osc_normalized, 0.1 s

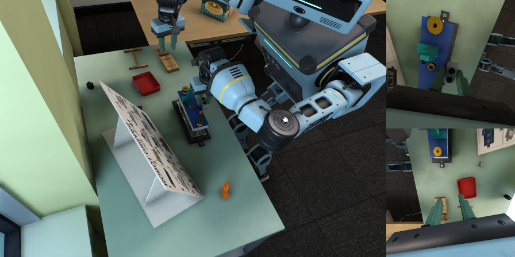R 519 -217 223, 0 0 -100, 99 12 0, 37. L 455 -12 105, 0 -1 -100, -99 11 0, 27. Base. Camera 857 549 874, -32 -49 -81, -89 44 9

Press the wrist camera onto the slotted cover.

[0.000, 0.000, 0.000, 0.000, 0.000, 0.000, 0.33, 0.000, 0.000, 0.000, 0.000, 0.000, 0.000, 0.39, 0.000, 0.000, 0.000]
